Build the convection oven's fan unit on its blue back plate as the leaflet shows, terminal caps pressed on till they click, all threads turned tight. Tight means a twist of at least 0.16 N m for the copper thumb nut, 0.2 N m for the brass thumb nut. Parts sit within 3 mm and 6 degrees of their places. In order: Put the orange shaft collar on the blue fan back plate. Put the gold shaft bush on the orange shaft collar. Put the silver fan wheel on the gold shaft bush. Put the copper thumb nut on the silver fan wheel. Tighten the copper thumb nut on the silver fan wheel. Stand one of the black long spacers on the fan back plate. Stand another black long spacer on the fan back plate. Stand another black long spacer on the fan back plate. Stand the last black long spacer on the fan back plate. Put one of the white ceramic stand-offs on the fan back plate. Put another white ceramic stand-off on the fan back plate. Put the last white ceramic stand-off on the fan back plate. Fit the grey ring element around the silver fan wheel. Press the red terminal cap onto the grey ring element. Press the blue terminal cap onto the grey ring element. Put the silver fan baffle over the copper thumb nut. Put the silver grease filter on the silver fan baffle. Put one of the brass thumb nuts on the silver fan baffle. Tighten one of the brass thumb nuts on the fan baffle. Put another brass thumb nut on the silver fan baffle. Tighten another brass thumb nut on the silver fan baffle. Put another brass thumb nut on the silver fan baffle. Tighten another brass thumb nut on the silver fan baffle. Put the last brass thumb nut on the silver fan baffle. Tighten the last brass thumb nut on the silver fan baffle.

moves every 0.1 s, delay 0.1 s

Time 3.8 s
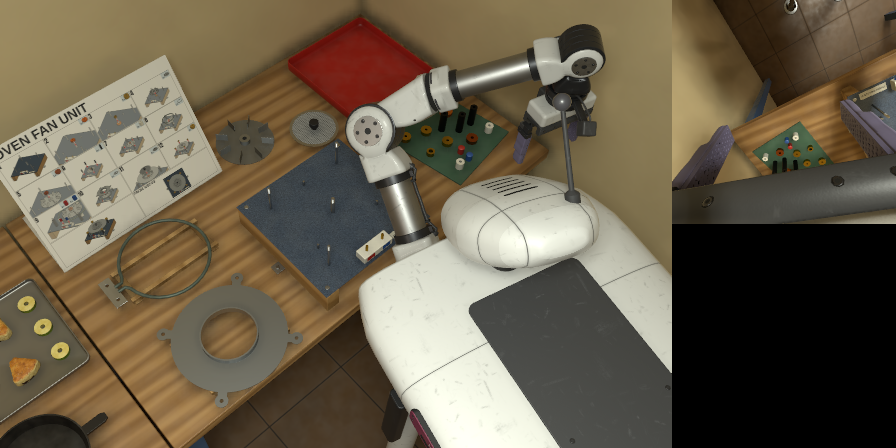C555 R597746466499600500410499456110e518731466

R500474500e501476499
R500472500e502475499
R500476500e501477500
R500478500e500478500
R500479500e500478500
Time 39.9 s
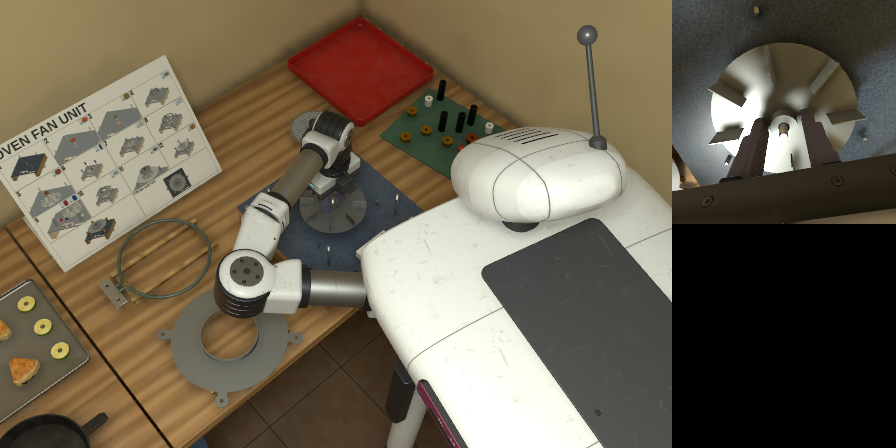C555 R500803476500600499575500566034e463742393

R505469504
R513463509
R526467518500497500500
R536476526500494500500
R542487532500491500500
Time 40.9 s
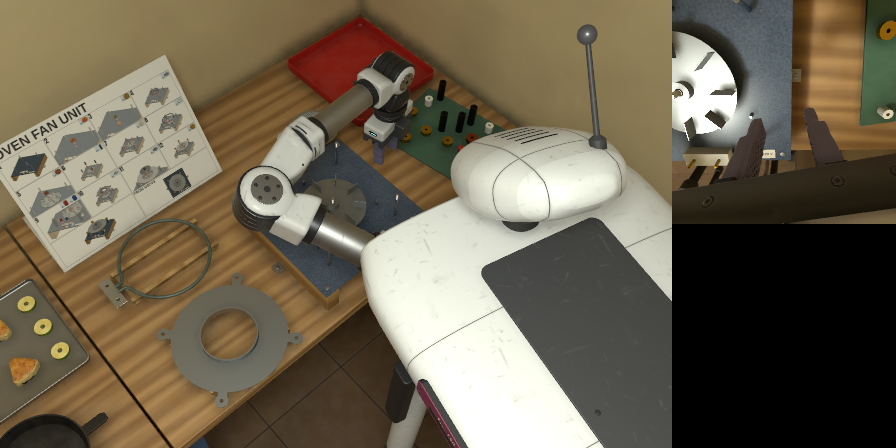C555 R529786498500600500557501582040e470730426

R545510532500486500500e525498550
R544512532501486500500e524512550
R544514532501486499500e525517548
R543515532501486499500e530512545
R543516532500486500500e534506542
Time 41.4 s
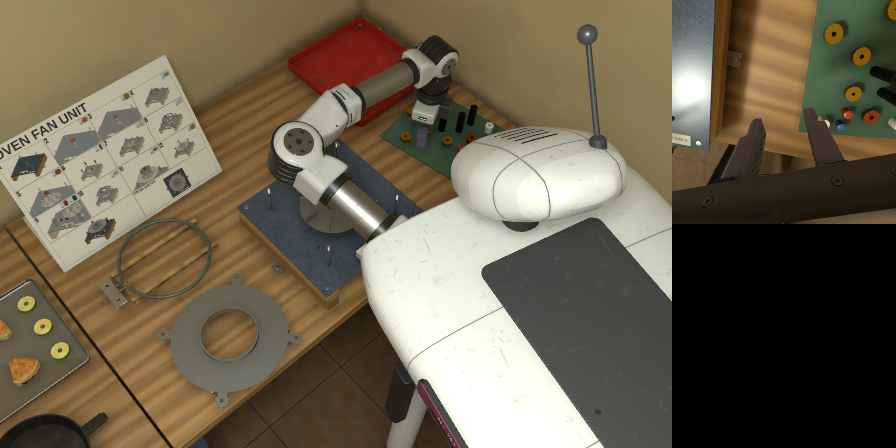C555 R552792515500600499535500594040e482732453

R543517531500486500500e536506539
R543520531501487500500e537509536
R541522531501488500500
R540524529500490500500
R537526527500492500500
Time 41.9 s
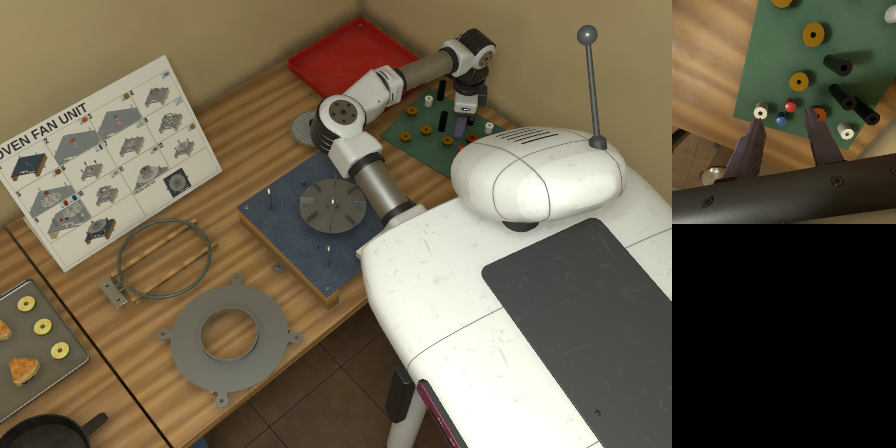C555 R574802531500600499512501599040e501737473

R527529520e529511519
R516528512501498500500e516509510
R506522505
R502516502
R500508501
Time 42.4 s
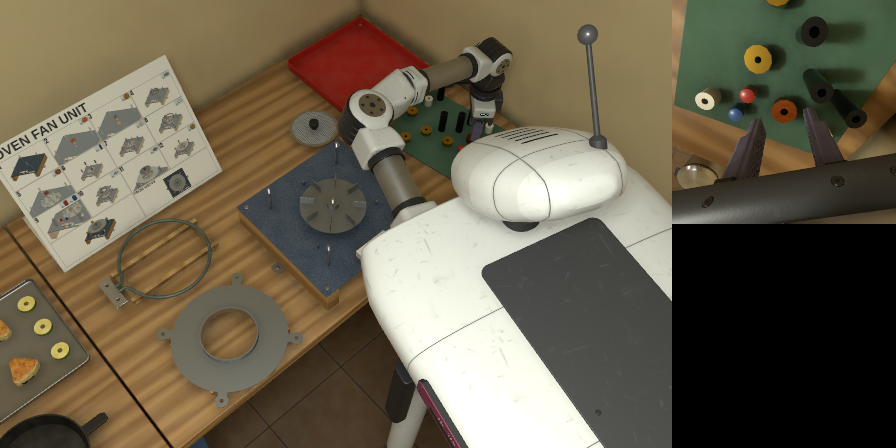C555 R584815538500600499506501600040e514743482

hold
hold
R499500500
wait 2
R499500499
hold
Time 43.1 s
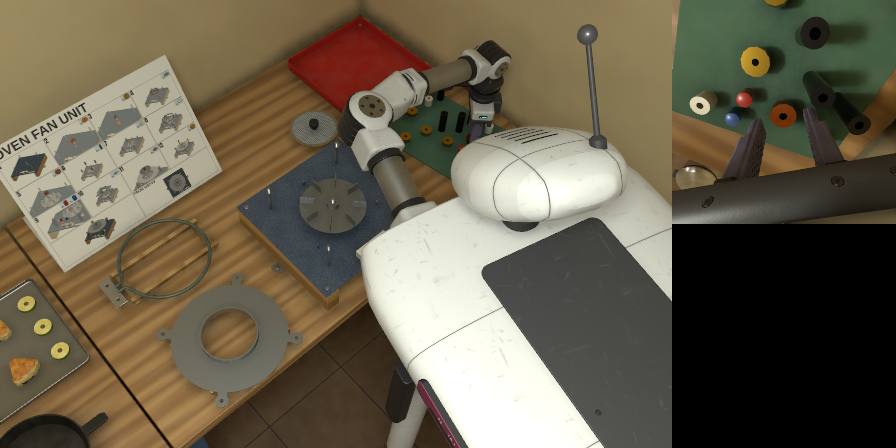C555 R584817538500600500506500600040e514744482

hold
hold
R501507501
R501514501
R501517500
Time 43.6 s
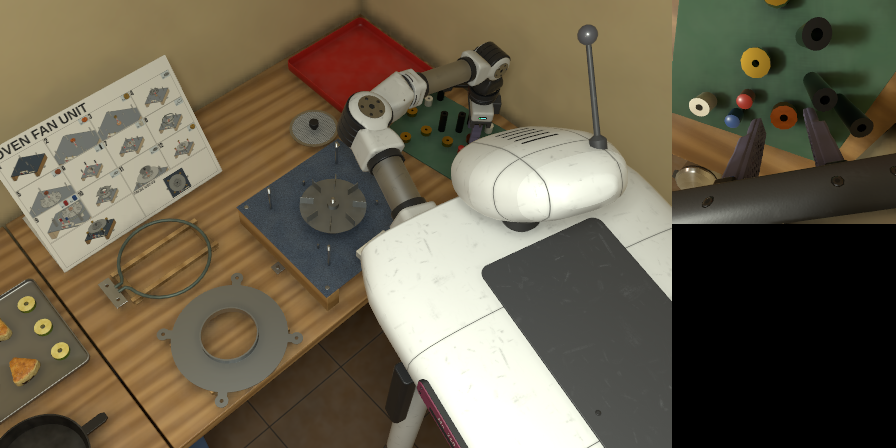C555 R584818538500600500506500600040e514744482

R500513500
R500507500
R500503500
hold
R500500500500500499460
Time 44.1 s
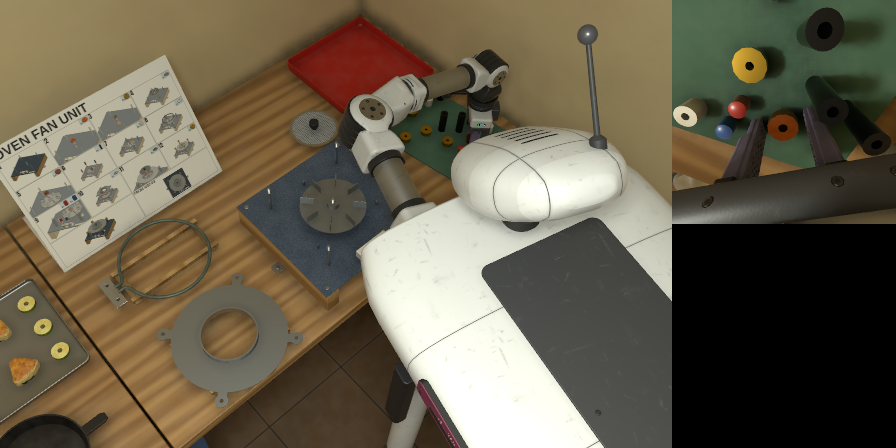C555 R584823538500600500506500600040e514747483

hold
R500500500500500500500
hold
R500500500
hold
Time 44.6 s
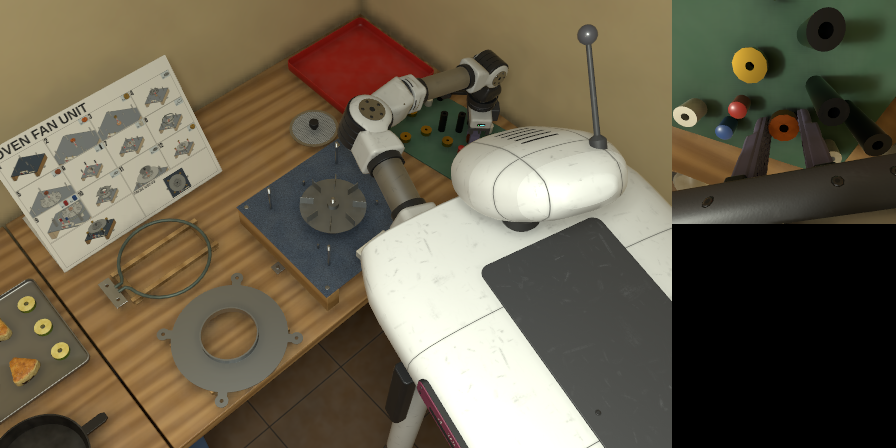C555 R584823538500600500506500600028e514747483

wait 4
R501499500
hold
hold
hold
R500491499
R498481498
R490470493
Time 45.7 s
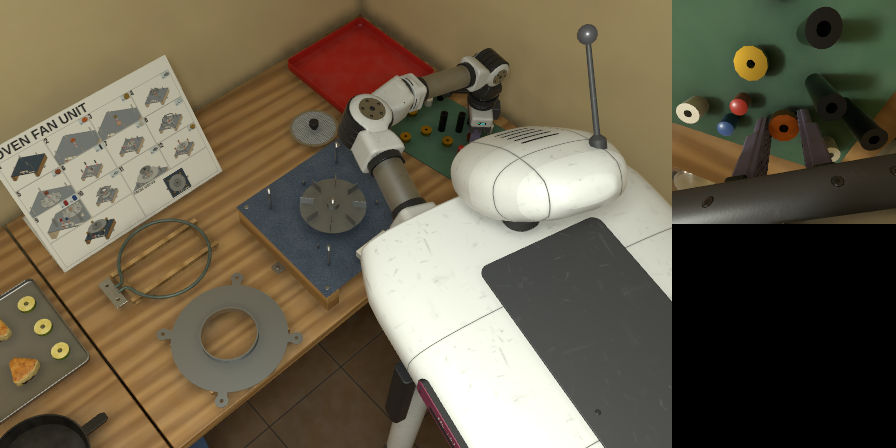C555 R584822538500600500506500600028e514746483

R481464487500498500500
R473463480500496500500
R466466476500493500500
R462471472499490500500
R460474471499488500500
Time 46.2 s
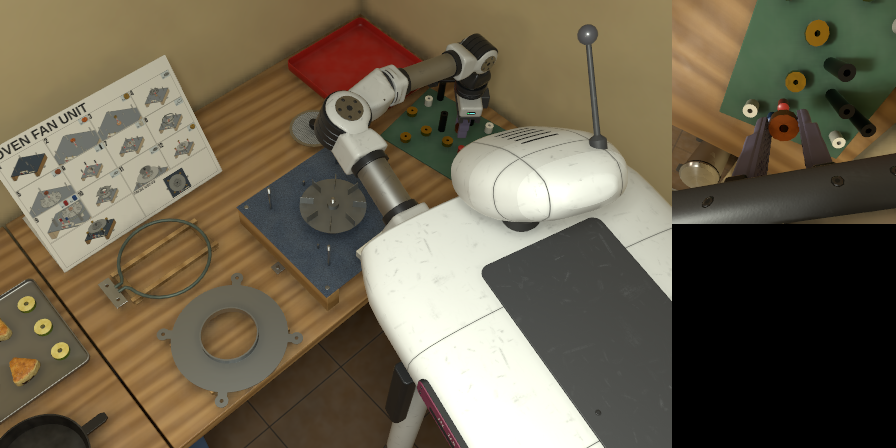C555 R572803529500600501499499600028e503736474

R459477470499487500500
R458479470500486500500
R458481469500486500500e468489458
R457482469499486500500e466504459
R456484469499486500500e467507457
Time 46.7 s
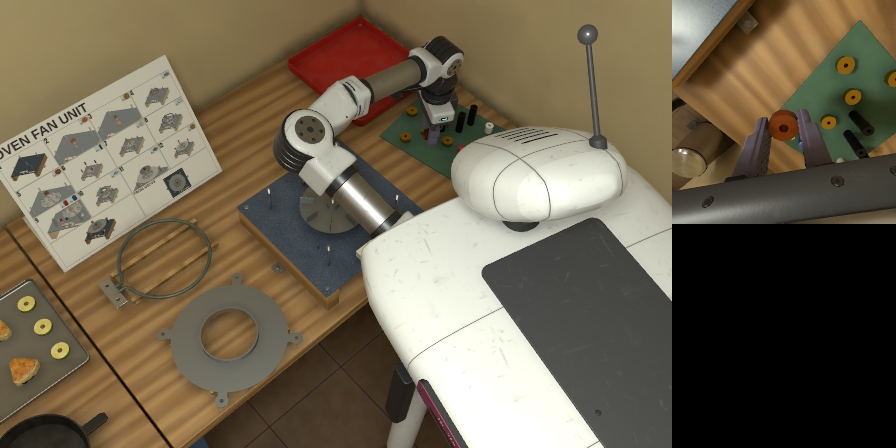C555 R551792513500600501476499597028e486726454

R456485469499486500500e472500453
R456486468500486500500e477494449
R456488467499486500500e480495447
R455490468499486500500e483497446
R456491468499487500500e486499446
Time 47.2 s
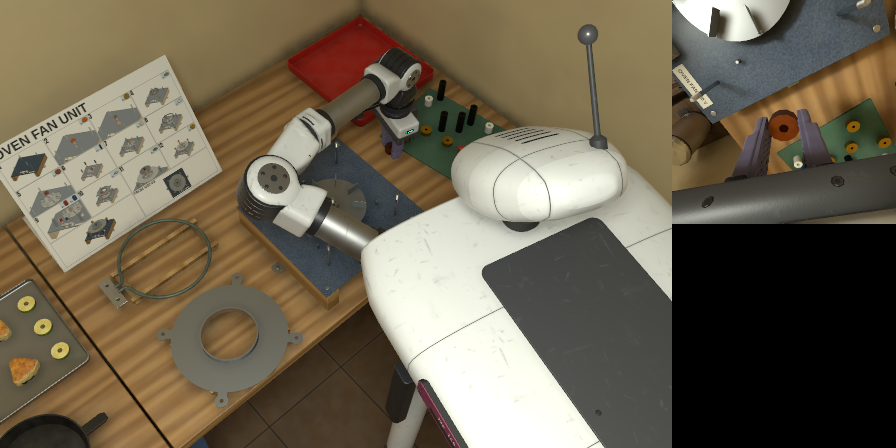C555 R528785497500600500452500588028e472726429

R455493468500487500500e489501445
R455496467500488501500e492503446
R457503468500491501500
R461509471499494500500
R472518480499496500500
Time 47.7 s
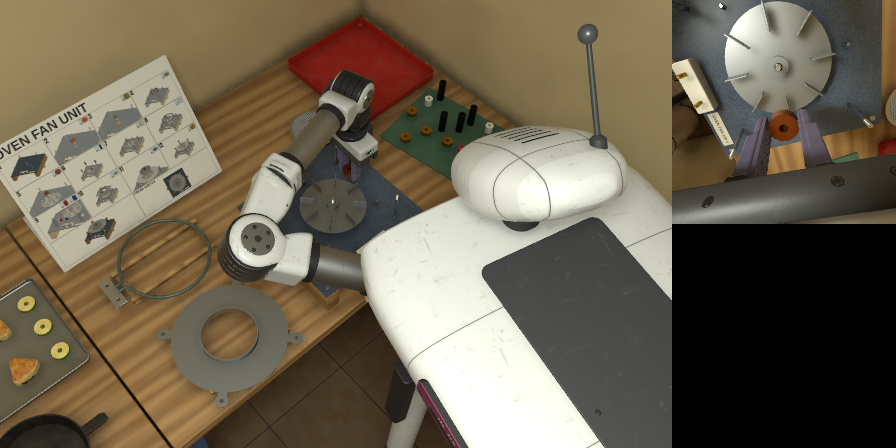C555 R506784481500600500436500577028e467728401

R484523489
R494522496
R498516499
R500508500
hold
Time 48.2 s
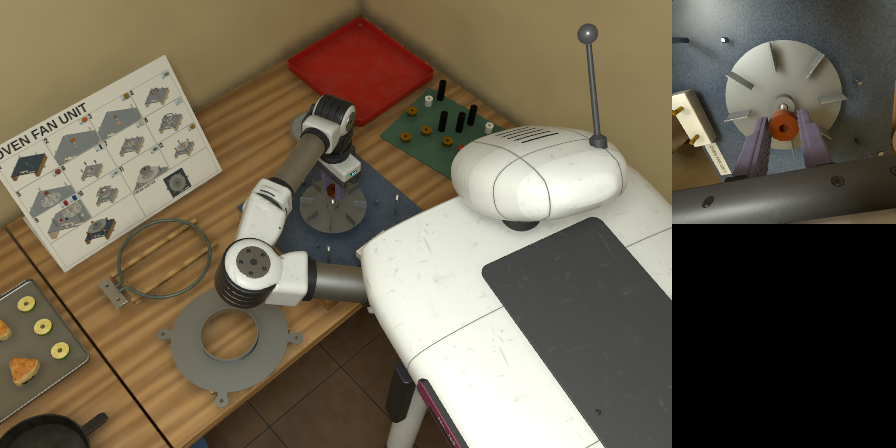C555 R500793476500600499434500575028e466733392

hold
hold
R500501500
R499503499
R498505499
R498506499
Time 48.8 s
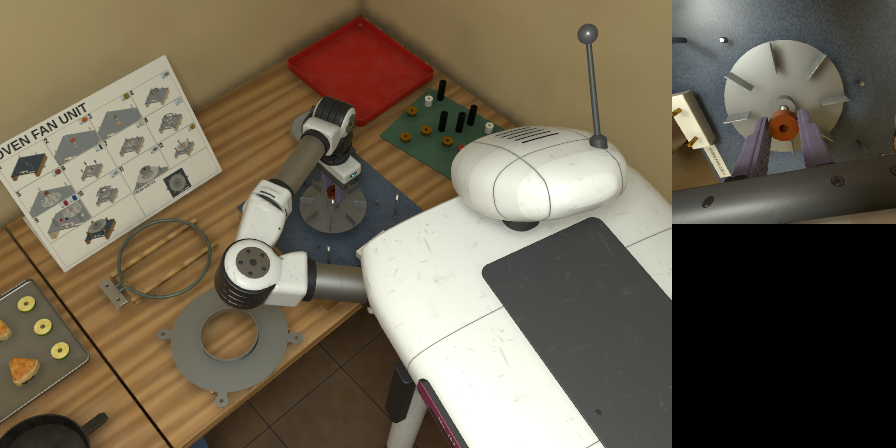C555 R500794476500600500434500575028e466733392

R499506500
R500506500
R500506500
R500506500
R500505500
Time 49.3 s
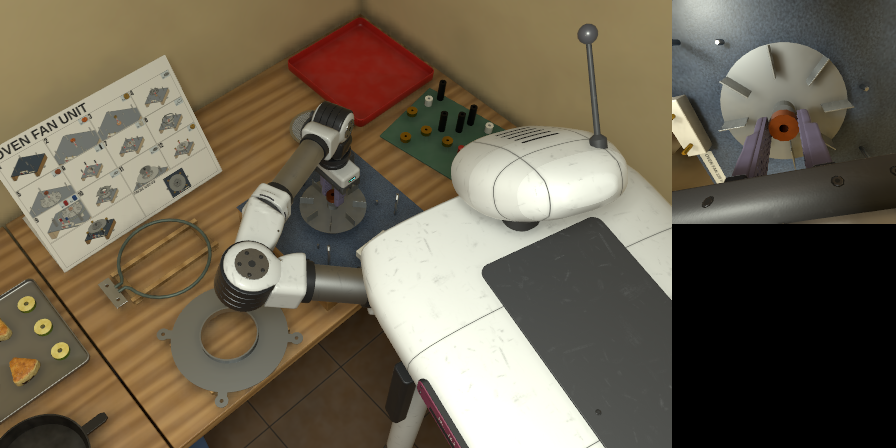C555 R499798476500600500434500575028e465734392

hold
hold
R500502500500525500500e497512500
R500501500500550500500
R500501500500563500500
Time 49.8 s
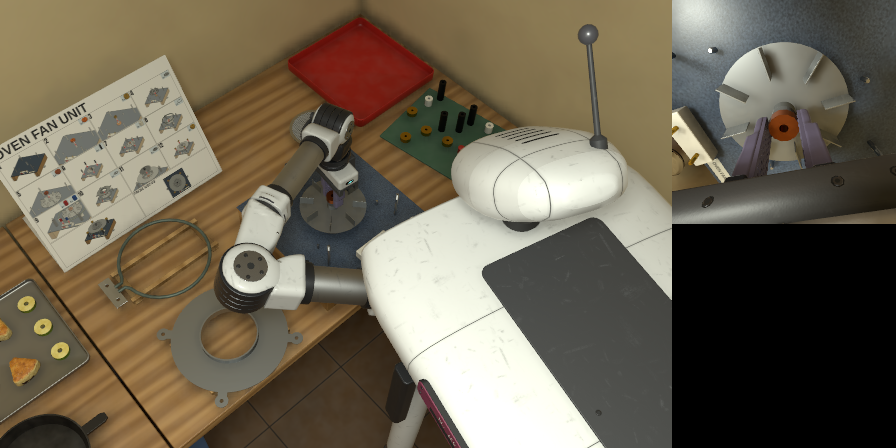C555 R500798476500600500452500588028e465736392

R500501500501564500500
R500501500501564500500
R500501500500564500500e496521503
R500501500500564500500
R500501500500564500500
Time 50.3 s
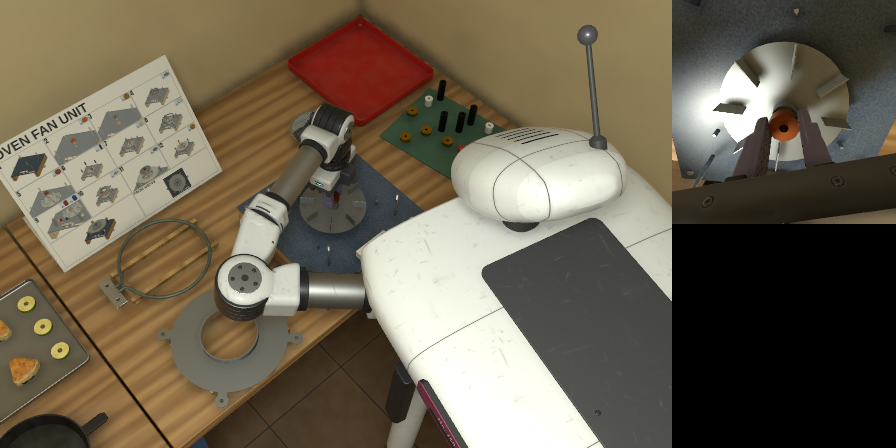C555 R500798476500600500548500588028e463745393

R500501500500564500500
R500501500500564500500
R500501500501564500500
R500501500501561500500e501497499
R500501500500547500500
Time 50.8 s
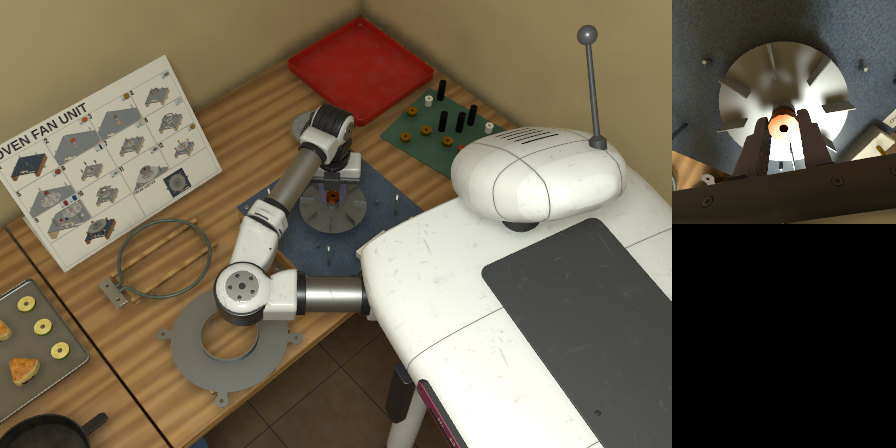C555 R499798476500600500599500484028e462753395

R500501500500532500500
R500500500500523500500
R500500500500521500500
R500500500500521500500
R500500500500524500500
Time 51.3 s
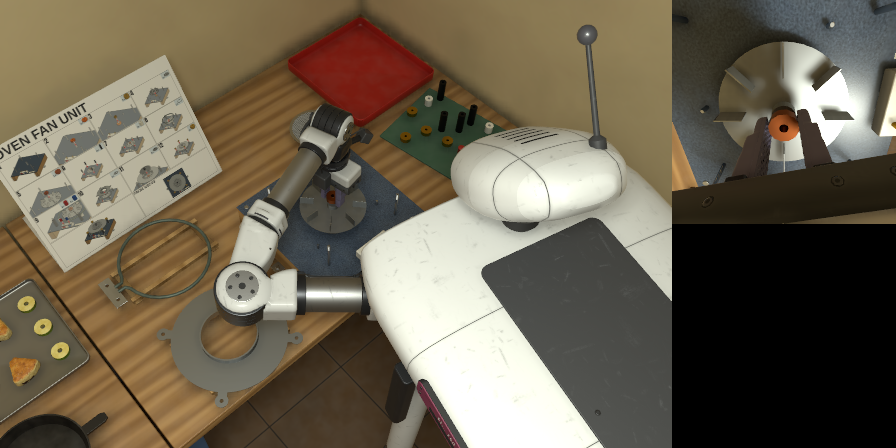C555 R499798476500600500579500439028e462752394

R500500500500538501500e500499501
R500500500500553501500e501491500
R501500500500561500500
R501500500500563500500
R501500500500564500500e500499500
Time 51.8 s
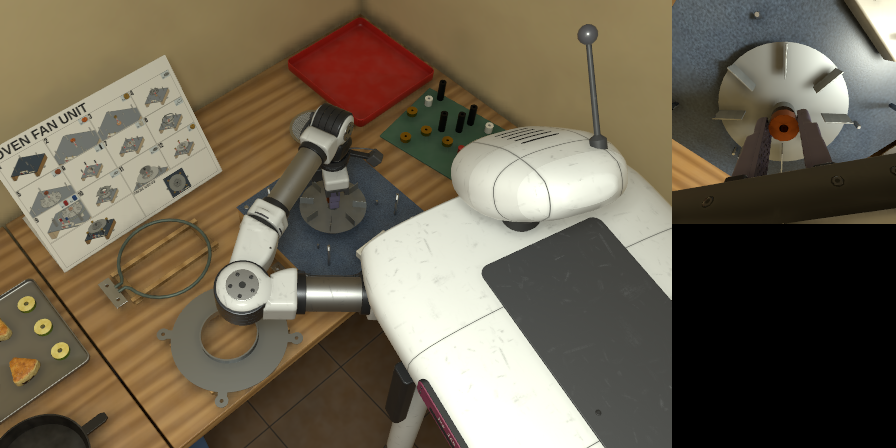C555 R499798476500600500506500400028e462752394

R500500500500564500500e500494497
R500500500500564500500
R500500500500564500500
R501500500500564500500e500497499
R501500500500556500522
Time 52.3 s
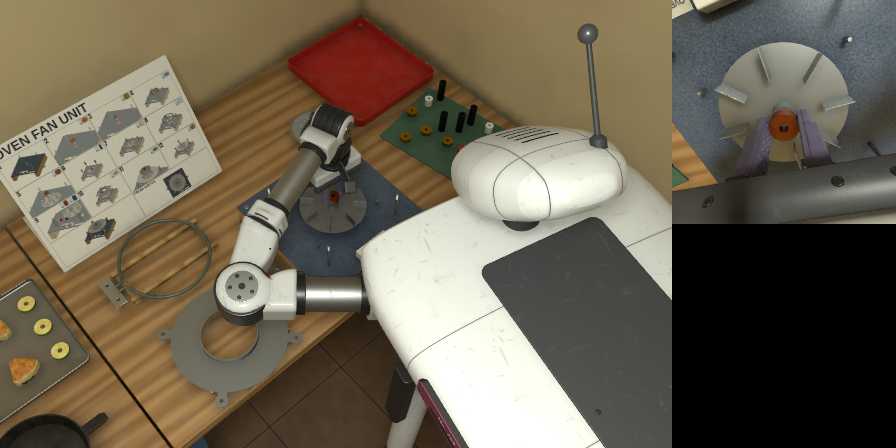C555 R499798476500600500412500452028e462754395

R500500500500514500500e501489497
R500500500500468500500
R500500500500442500500
R500499500500436500500
R500499500500436500500
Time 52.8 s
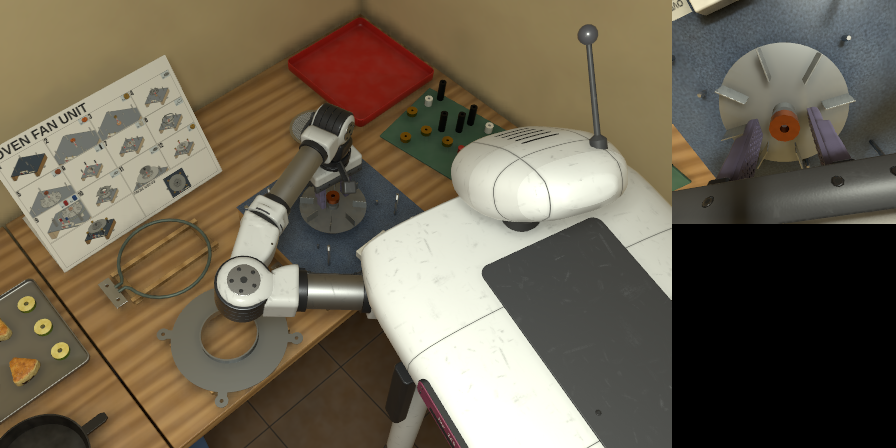C555 R500799476500600500424500435050e462748394

R500500500500436500500
R500500500501436500500
R500500500501436500500
R500500500500437499500
R500500500500437499500
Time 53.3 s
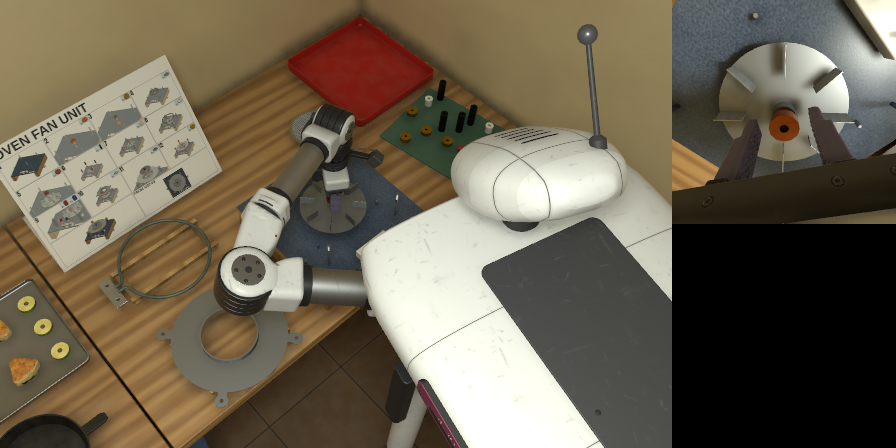C555 R500798476500600500526500403050e464739393

R500500500500436500500
R500500500500436500500
R500500500500436500500e502494500
R500499500501437500500e501498499
R500500500500437500500e498505499
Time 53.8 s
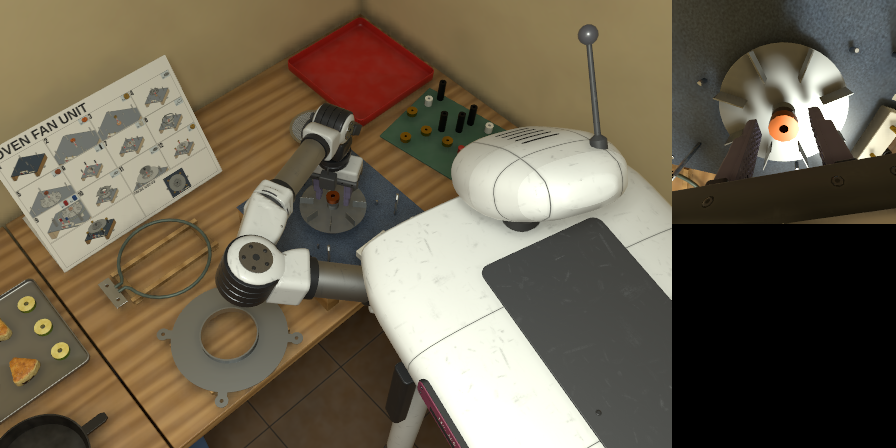C555 R500798476500600499598500482050e467730392

R500500500500436499500e500500499
R500500500500436499500e500501500
R500500500500436500500e500500500
R500500500500437500500e501498500
R500500500500437500500e499503500
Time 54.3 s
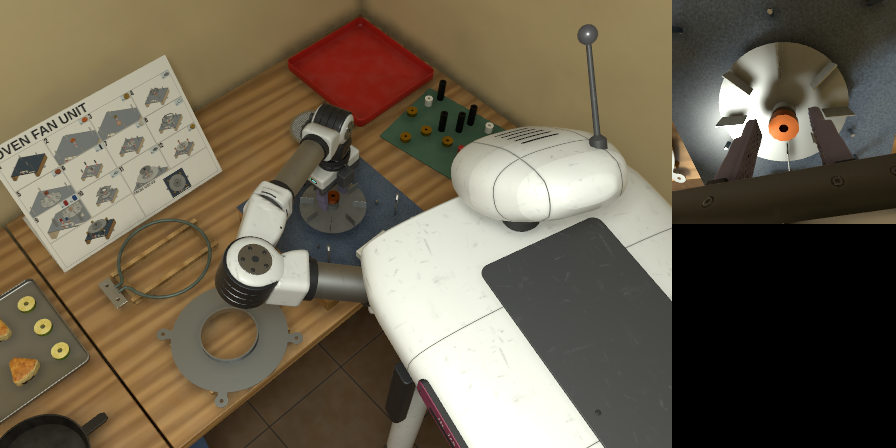C555 R500798476500600500559500581050e466731392

R500500500500436500500
R500500500500436500460e499503501
R500500500500436500460e500501500
R500500500500441500460
R500500500500461500500
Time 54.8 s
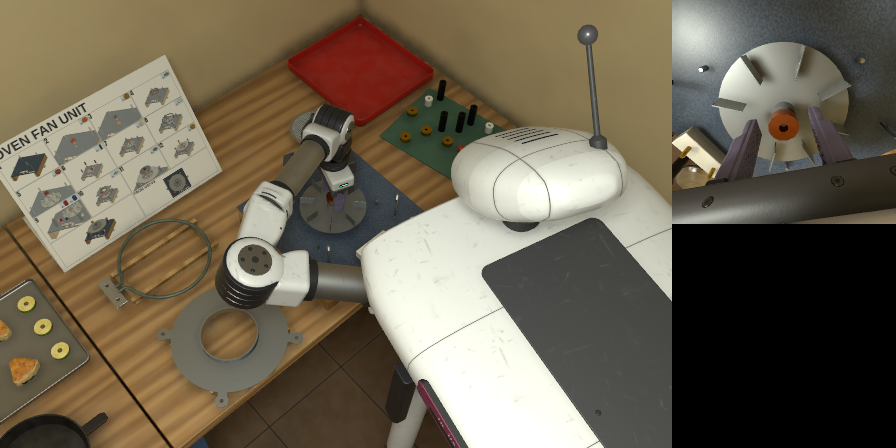C555 R500798476500600500453500588050e466731392

R500500500500484500500
R500500500500497499464
hold
hold
hold
R500500500500525500500
